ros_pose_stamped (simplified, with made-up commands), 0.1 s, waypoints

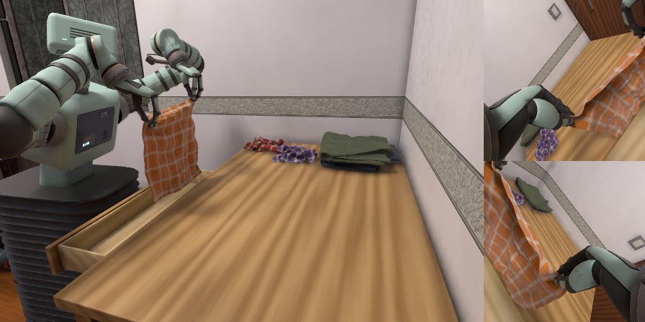R 449 -182 1018, 7 1 -100, 99 10 7, 0, tips 14 35 104, 18 46 106, 5 43 105. L 481 52 1052, 6 -3 -100, -95 31 -7, 0, tips 12 -36 105, 18 -41 105, 3 -37 105. Base. Camera 843 -876 1160, -22 93 -31, 98 21 -4
right_pose: {position: {x: 0.4491, y: -0.1821, z: 1.0185}, orientation: {x: 0.672, y: 0.740, z: 0.026, w: 0.024}}
right_gripper: {position: 0.0000}
right_thumb: {thumb_x: 0.0145, thumb_y: 0.0350, thumb_z: 0.1039}
right_index: {index_x: 0.0183, index_y: 0.0460, index_z: 0.1058}
right_middle: {middle_x: 0.0047, middle_y: 0.0426, middle_z: 0.1048}
left_pose: {position: {x: 0.4809, y: 0.0524, z: 1.0519}, orientation: {x: -0.585, y: 0.811, z: -0.029, w: 0.017}}
left_gripper: {position: 0.0000}
left_thumb: {thumb_x: 0.0123, thumb_y: -0.0358, thumb_z: 0.1045}
left_index: {index_x: 0.0180, index_y: -0.0412, index_z: 0.1052}
left_middle: {middle_x: 0.0035, middle_y: -0.0372, middle_z: 0.1052}
base: {forward: 0.0000, left: 0.0000, turn_left: 0.000}

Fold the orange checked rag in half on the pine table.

right_pose: {position: {x: 0.4426, y: -0.1813, z: 1.0131}, orientation: {x: 0.671, y: 0.740, z: 0.031, w: 0.028}}
right_thumb: {thumb_x: 0.0170, thumb_y: 0.0642, thumb_z: 0.0876}
right_index: {index_x: 0.0157, index_y: 0.0239, index_z: 0.0938}
right_middle: {middle_x: 0.0037, middle_y: 0.0339, middle_z: 0.0999}
left_pose: {position: {x: 0.4750, y: 0.0535, z: 1.0468}, orientation: {x: -0.584, y: 0.811, z: -0.034, w: 0.022}}
left_thumb: {thumb_x: 0.0174, thumb_y: -0.0674, thumb_z: 0.0861}
left_index: {index_x: 0.0148, index_y: -0.0200, index_z: 0.0934}
left_middle: {middle_x: 0.0046, middle_y: -0.0267, middle_z: 0.0984}
base: {forward: 0.0010, left: -0.0006, turn_left: 0.000}
